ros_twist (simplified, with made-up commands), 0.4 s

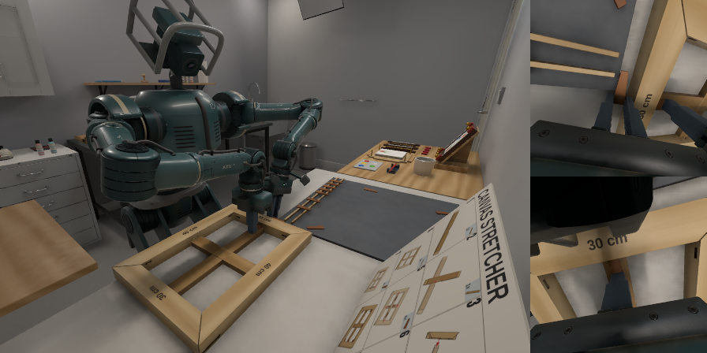R 356 -30 26, 0 0 -100, 100 0 0, 0. L 356 71 26, 0 -29 -96, 0 -96 29, 17. Base. Camera 757 -507 422, -56 75 -35, 80 60 0

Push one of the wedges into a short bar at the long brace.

right_twist: {linear: {x: -0.001, y: 0.019, z: 0.000}, angular: {x: 0.03, y: 0.01, z: 0.02}}
right_gripper: {position: 0.000}
left_twist: {linear: {x: 0.000, y: -0.006, z: 0.004}, angular: {x: -0.02, y: -0.01, z: 0.00}}
left_gripper: {position: 0.000}
cmd_vel: {linear: {x: 0.000, y: 0.000}, angular: {z: 0.000}}
